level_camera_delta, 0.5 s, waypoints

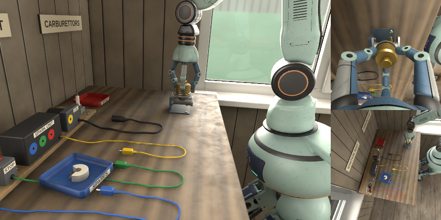R 76 231 862, -1 100 0, 78 0 -62, 48, tips 0 -32 146, 29 16 146, -28 16 146. Base. Camera 325, 1 36 93, 100 -4 0

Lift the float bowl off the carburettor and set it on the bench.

R500468499500501500485t500512496i485492495m515491495
